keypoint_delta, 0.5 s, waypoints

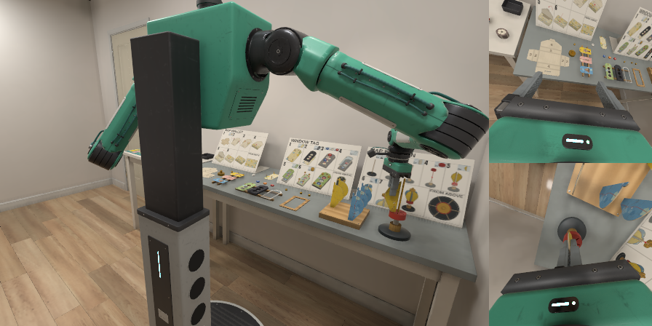R 562 329 848, 1 100 0, 10 0 99, 2. L -421 199 1340, 61 61 51, 72 -15 -68, 110. Base. Camera 500, 1 26 97, 100 -2 0

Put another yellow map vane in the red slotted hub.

R500497499498499487501499513 L500500500 B500500500
